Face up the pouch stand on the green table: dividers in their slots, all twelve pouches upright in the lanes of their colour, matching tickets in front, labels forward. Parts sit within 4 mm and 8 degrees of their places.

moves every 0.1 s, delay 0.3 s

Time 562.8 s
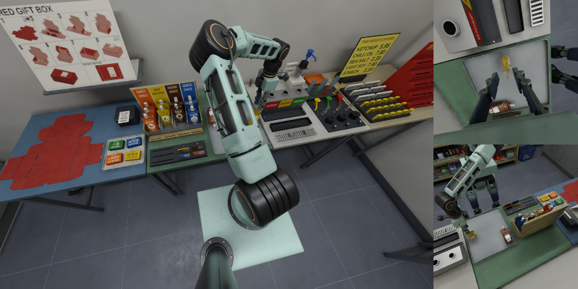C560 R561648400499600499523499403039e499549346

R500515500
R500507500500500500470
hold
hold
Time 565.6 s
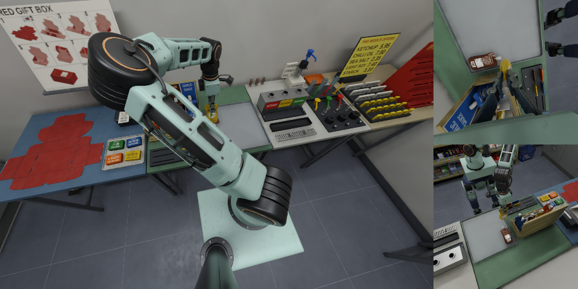C560 R493637383500600501521501402010e462538305

R446500489
R445500490
R446499497
R447499505
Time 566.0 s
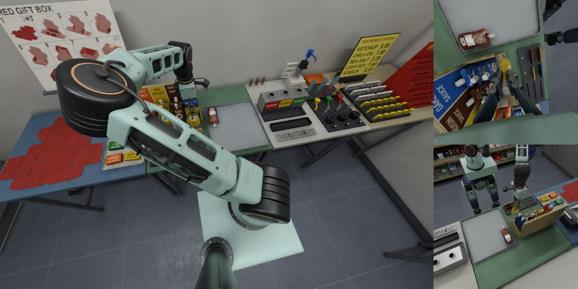C560 R469637378500600500521500402010e455542294

R453500513
R457500517501500501500
R467500515
R477499511
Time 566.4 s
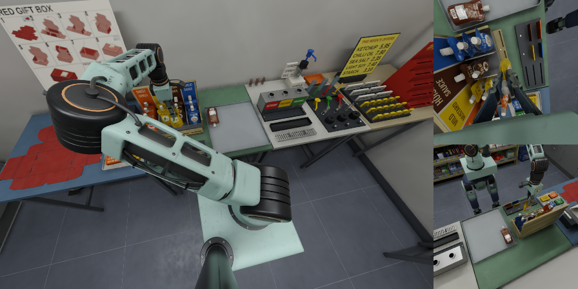C560 R446637377501600500521500402010e451547291

R487499508
R494499505
hold
hold
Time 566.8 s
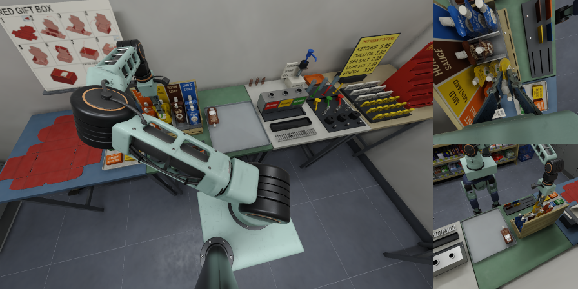C560 R430637383501600501521501402010e450554297

hold
hold
hold
hold
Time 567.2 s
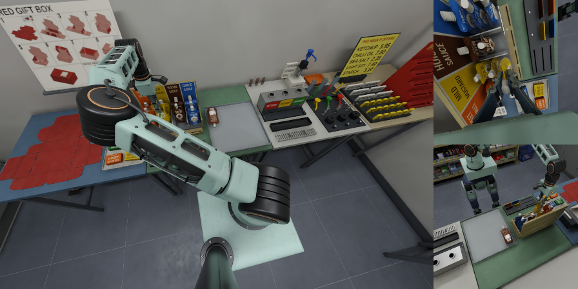C560 R429637384500600501521501402010e451554299

hold
hold
hold
hold
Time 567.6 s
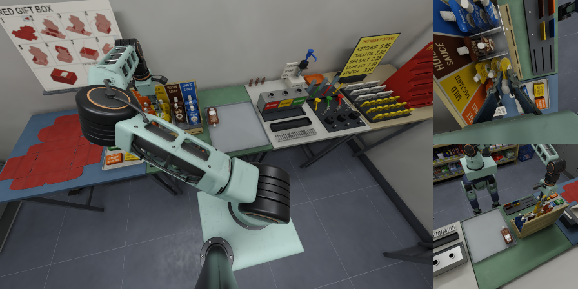C560 R429637384500600501521501402010e451554299

hold
hold
hold
hold
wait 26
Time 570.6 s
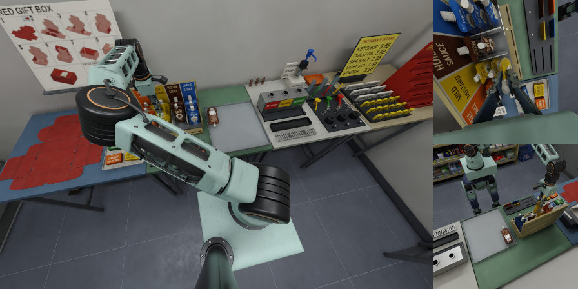C560 R429637384500600501521501402010e451554299

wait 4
R499500500
R499502500
R499506500
R500513500
R500521500
R501528501
R501530501e494519502
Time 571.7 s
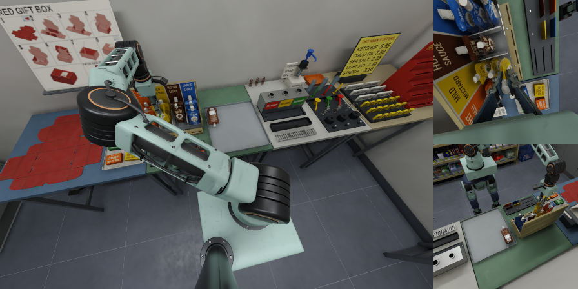C560 R428639384500600501521501402010e450555299

R502526500e495516501
R501519500
R501511500
R500507500500500500514
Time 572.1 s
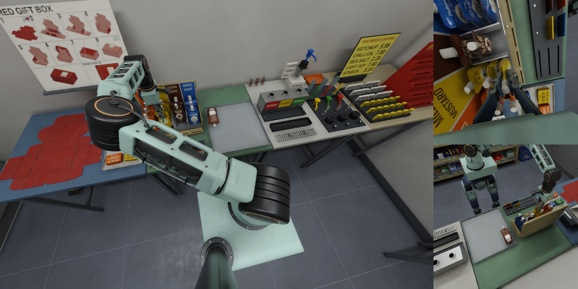C560 R429652384500600501521501402010e449561300

hold
R500500500
hold
R501500500
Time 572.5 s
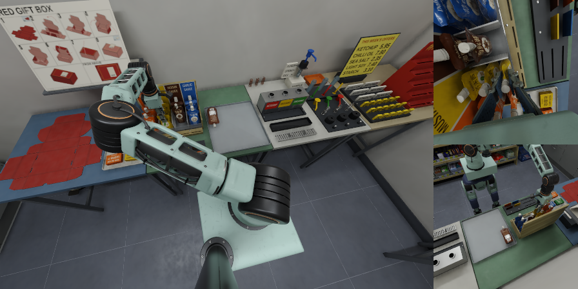C560 R429657384500600501521501402019e448564300

R506500501
R513500503
R517500504
R517498504
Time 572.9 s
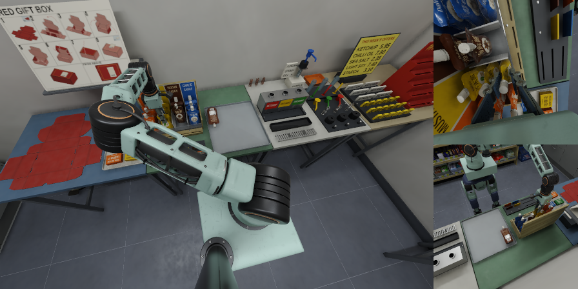C560 R430657384500600501521501402024e448564300

R511487502
R505473501
R501461499
R501457500500500499517
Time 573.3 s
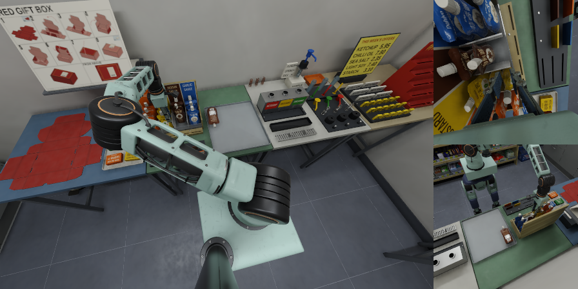C560 R436656386500600501521501402024e449562301

R504464501
R507472502500500500530
R508483502
R507490501
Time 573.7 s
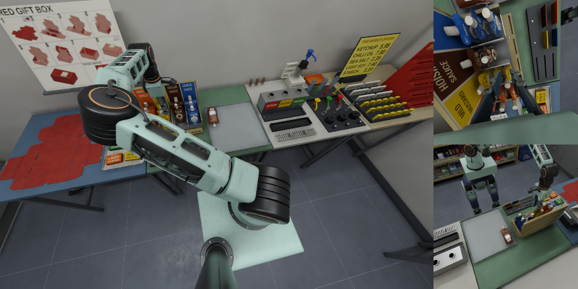C560 R437639386500600501521501402028e451555299

R504495501
R502498500
hold
R500500500
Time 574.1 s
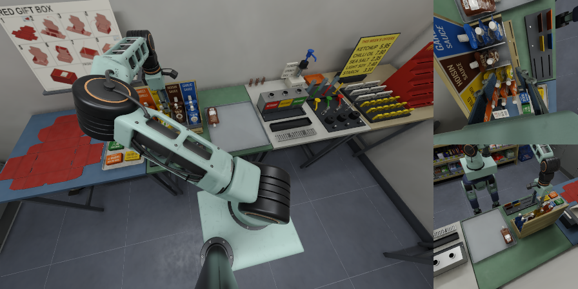C560 R440632386500600501521502402055e453550299

hold
hold
R496504499500504500485
R492509497500508500471
R490511496500510500500
